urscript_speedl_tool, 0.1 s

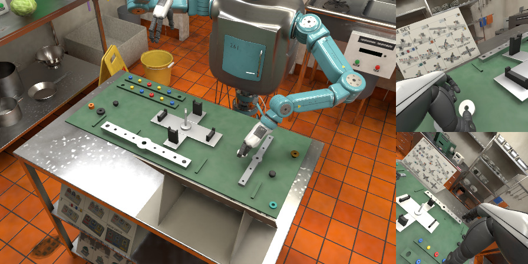R -124 648 1216, 0 100 0, -49 0 -87, 96, tips 15 -12 123, 21 106 124, 4 106 125. L 180 945 877, -31 93 18, 49 0 87, 30, tips 16 -15 107, 16 -78 108, 6 -43 75. Base. Camera 978, 1 70 72, 100 -1 0

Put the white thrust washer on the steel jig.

speedl(in_tool([0.000, 0.000, 0.000, 0.00, 0.00, 0.00]), a=5) # right
rq_move(0) # right
set_thumb([0.000, 0.000, 0.000]) # right
set_index([0.000, 0.000, 0.000]) # right
set_middle([0.000, 0.000, 0.000]) # right
speedl(in_tool([-0.002, 0.005, 0.002, 0.00, 0.00, 0.00]), a=5) # left
rq_move(174) # left
set_thumb([0.000, 0.000, 0.000]) # left
set_index([0.000, 0.000, 0.000]) # left
set_middle([0.000, 0.000, 0.000]) # left
set_base([0.000, 0.000, 0.00])
